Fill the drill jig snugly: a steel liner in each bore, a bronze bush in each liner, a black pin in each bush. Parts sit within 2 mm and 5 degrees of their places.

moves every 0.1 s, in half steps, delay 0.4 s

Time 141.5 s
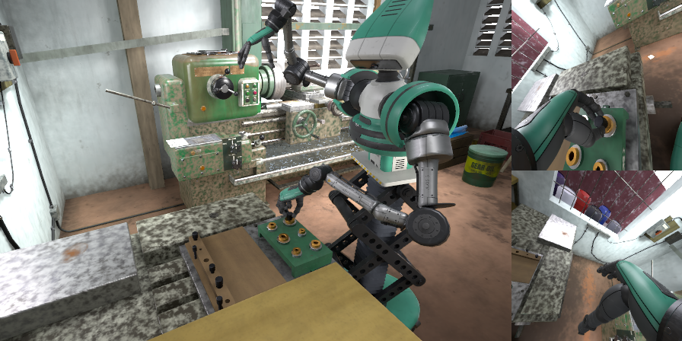C524 R498522542500600501401500489096t515488623i521606624m504606625r487607622l472604602e543534600 L528646478500600502589501454015t515468624i524438625m507438624r489457556l478458551e608609404

hold
L500502500t502489497i498507498m500504499
L500498500t500499500i500500501m500501500
L500496500t500501500i500499500m500499500
L500494500t500501500i500499500m500498500
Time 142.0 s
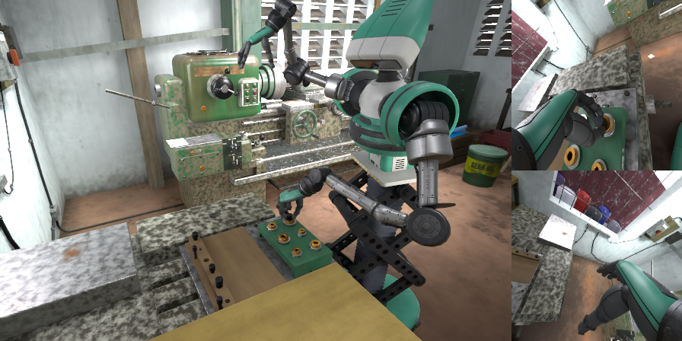C524 R498522542500600501401500489096t515488623i521606624m504606625r487607622l472604602e543534600 L528647478500600501589501453015t515468624i525438625m507438624r489457556l478458551e608609404

L500484500t500502499i500498499m500498499
L500472500t500502500i500498500m500497500
L496468495t500503500i500497500m500497500
L489472485i499497500r500502504l501502503
L472480463500498500500l500501503
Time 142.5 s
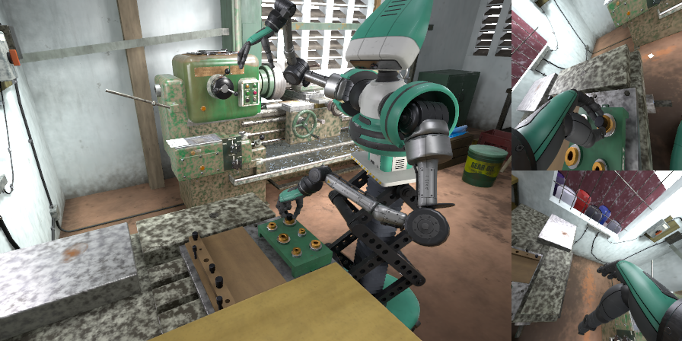C524 R498522542500600501401500489096t515488623i521606624m504606625r487607622l472604602e543534600 L528647478500600501589500454019t515470624i525436626m507436625r489457556l478458551e608609404

L456486441500496500500r500502507l501502505
L440492422500494500500t501501500m499499501r500500504l500501503
L431496414500492500500r500500502
L428500409500492500500r500500502l500500502
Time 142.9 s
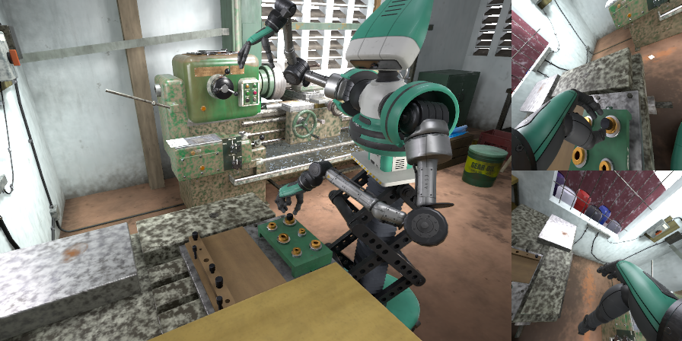C524 R498522542500600501401500489096t515488623i521606624m504606625r487607622l472604602e543534600 L527641477500600501589501453025t514473624i525433626m507433625r490457556l478459551e606608403

L427502406500494500500
L427504406499494502500r500500502
L427506406497494500500r500500502l501500502
L429508407497492500500
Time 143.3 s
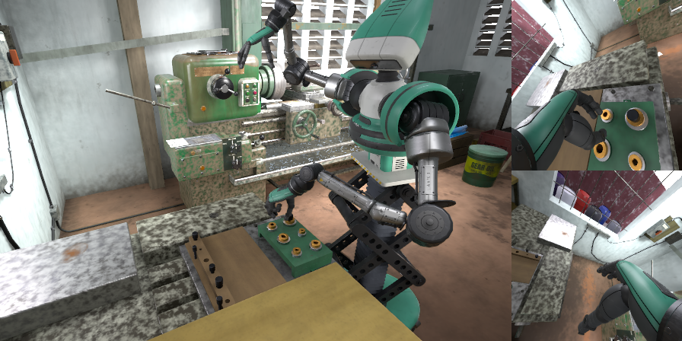C524 R498522542500600501401500489096t515488623i521606624m504606625r487607622l472604602e543534600 L517639463500600501590500457027t515474624i524432625m506432625r490459562l478460556e604603398

L429508407500492500500
L429512407500492500500r500501501
L427512406499494502500
L427514406499494502500
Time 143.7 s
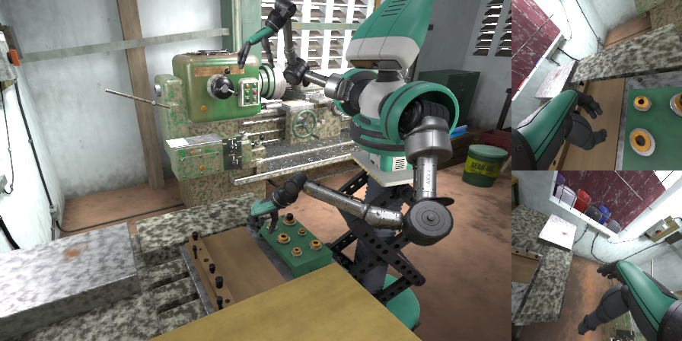C524 R498522542500600501401500489096t515488623i521606624m504606625r487607622l472604602e543534600 L502640444500600501592500461027t515474624i524432625m506432626r490459565l478460558e599599395

L429516410499494502500
L436518417499494502500
L446518432497494500500
L464516454
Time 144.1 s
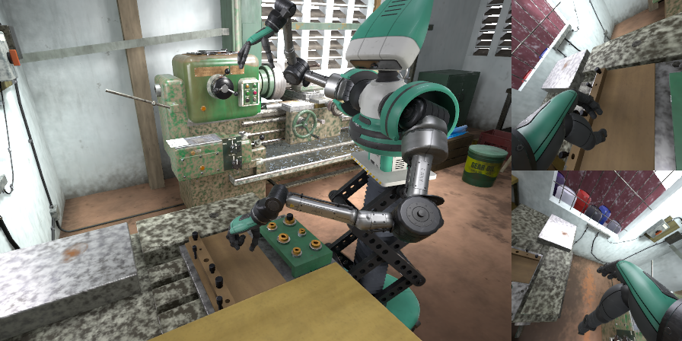C524 R498522542500600501401500489096t515488623i521606624m504606625r487607622l472604602e543534600 L488642425501600501594500465027t515474624i524432625m506432626r490460566l479461559e592597396

L482516477
L494512491499498502500
L500506497
L500502500
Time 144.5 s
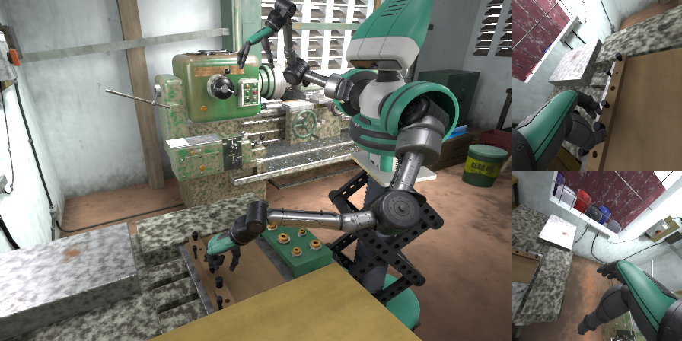C524 R498522542500600501401500489096t515488623i521606624m504606625r487607622l472604602e543534600 L475646409501600501595500469027t515474624i524432625m506432626r490460566l479461559e581595400

hold
hold
hold
L500514500t500496500i500505500m500506500
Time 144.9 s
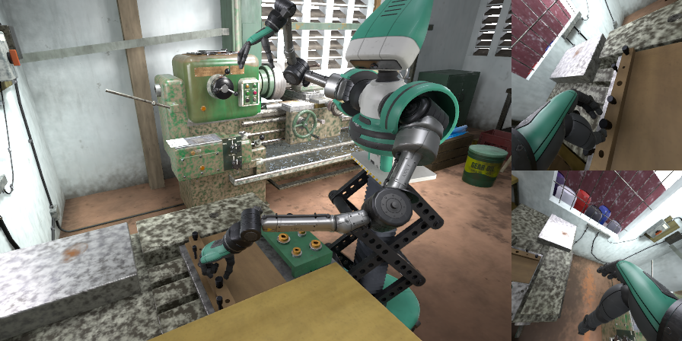C524 R498522542500600501401500489096t515488623i521606624m504606625r487607622l472604602e543534600 L472648405500600501595500470027t515474624i524432625m506432626r490460566l479461559e578595401

L500528500502500501500
L502528501i500505500m500506500
L500512500t500497501i500506500m500506500
L500502500t500497501i500505500m500506500
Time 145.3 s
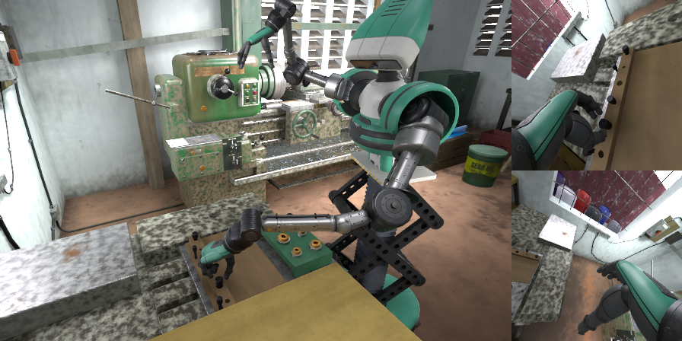C524 R498522542500600501401500489096t515488623i521606624m504606625r487607622l472604602e543534600 L472649405500600500595500470027t515474624i524432625m506432626r490460566l479461559e578595401

Lt500501500i500506500m500500499
Lt500494498i499502499m500503498
Lt501484495i499505498m500507497r500500497l500500498
Lt502481494i498506497m500508497
